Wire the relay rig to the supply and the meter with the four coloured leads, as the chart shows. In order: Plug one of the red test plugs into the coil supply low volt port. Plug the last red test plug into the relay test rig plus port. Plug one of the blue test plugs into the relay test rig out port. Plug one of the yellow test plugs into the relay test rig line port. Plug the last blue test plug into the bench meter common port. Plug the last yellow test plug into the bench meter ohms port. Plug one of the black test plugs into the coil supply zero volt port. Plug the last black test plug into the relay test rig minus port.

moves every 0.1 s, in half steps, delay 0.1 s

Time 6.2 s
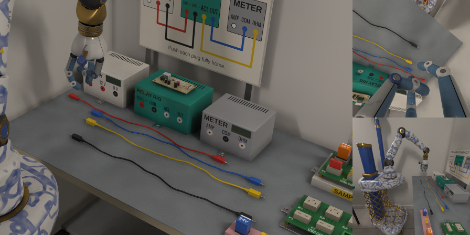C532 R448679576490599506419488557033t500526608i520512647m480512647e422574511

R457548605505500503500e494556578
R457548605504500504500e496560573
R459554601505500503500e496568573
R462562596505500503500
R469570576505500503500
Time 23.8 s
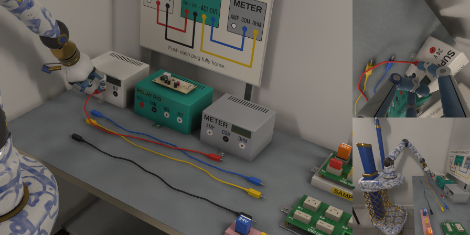C532 R452698603532585541554448567033t500526607i520511647m480512647e397589527

R580486431491544508500
R586496434490548509500
R590498436491548511500
R592498434494548511500
R590498433494548511500
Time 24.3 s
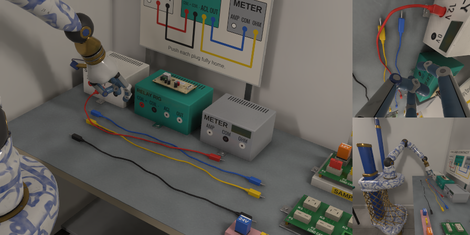C532 R474695584537591520581458542033t500527607i520511647m480512647e400593531

R589498434494546511500e538528528
R589498434497546511500
R590498436499548511500
R592500434499548511500
R592498434499546511500
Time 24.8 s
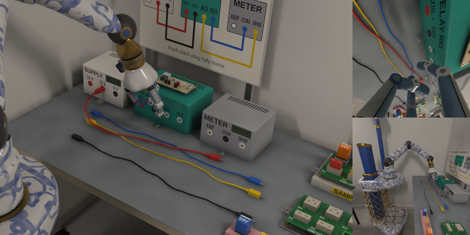C532 R499695566531595502595469503033t500527607i520511647m480512647e415599537

R590500433501546513500
R590510436502546511500e587538511
R586522440502544511500
R569542452502536509500
R552556462504526504500
